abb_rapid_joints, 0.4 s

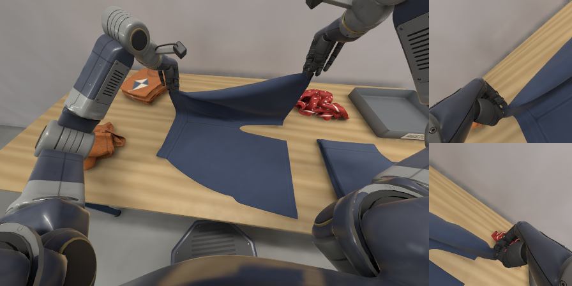R joints 61 100 -50 94 73 -105 44, 490 -324 1062, 0 -1 -100, 96 -29 0, 0, tips 15 38 125, 21 51 126, 5 52 126, -12 47 122, -27 49 110. L joints 22 81 -52 81 53 -93 27, 596 91 965, 0 0 -100, -96 28 0, 0, tips 13 -36 125, 21 -51 126, 1 -51 125, -12 -47 122, -28 -49 110. Torso joints 431. Base. Head -6 54. Camera 106 -8 1282, 58 -6 -81, -10 -99 0
T_ROB_R: MoveAbsJ [61.1,99.8,-50.1,94.3,73.3,-104.8,44.0], vmax, fine, tool0;
T_ROB_R: g_MoveTo 0.0;
T_ROB_R: Set_thumb [15.3,37.6,124.8];
T_ROB_R: Set_index [21.4,51.2,125.9];
T_ROB_R: Set_middle [4.7,52.0,126.0];
T_ROB_R: Set_ring [-12.5,46.9,122.1];
T_ROB_R: Set_little [-27.2,49.4,109.5];
T_ROB_L: MoveAbsJ [22.3,81.3,-51.7,80.8,53.0,-92.7,26.7], vmax, fine, tool0;
T_ROB_L: g_MoveTo 0.4;
T_ROB_L: Set_thumb [12.7,-35.8,124.7];
T_ROB_L: Set_index [21.3,-51.1,125.9];
T_ROB_L: Set_middle [1.2,-51.3,125.4];
T_ROB_L: Set_ring [-12.5,-47.1,122.0];
T_ROB_L: Set_little [-28.1,-48.9,109.6];
Set_torso [431.4];
Set_base [0.0,0.0,0.0];
Set_head [-5.8,54.4];

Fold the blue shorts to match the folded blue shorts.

T_ROB_R: MoveAbsJ [60.7,100.3,-43.5,97.3,75.0,-112.2,45.9], vmax, fine, tool0;
T_ROB_R: Set_thumb [21.0,79.6,100.5];
T_ROB_R: Set_index [18.1,24.7,111.7];
T_ROB_R: Set_middle [5.0,37.7,117.9];
T_ROB_R: Set_ring [-12.5,47.2,122.0];
T_ROB_L: MoveAbsJ [23.9,81.7,-50.5,84.6,54.4,-95.8,28.0], vmax, fine, tool0;
T_ROB_L: g_MoveTo 0.0;
T_ROB_L: Set_thumb [21.3,-79.0,100.4];
T_ROB_L: Set_index [18.4,-26.5,113.3];
T_ROB_L: Set_middle [4.9,-39.9,119.0];
T_ROB_L: Set_ring [-12.5,-48.0,121.9];
T_ROB_L: Set_little [-27.6,-49.3,109.6];
Set_base [0.1,0.1,0.0];
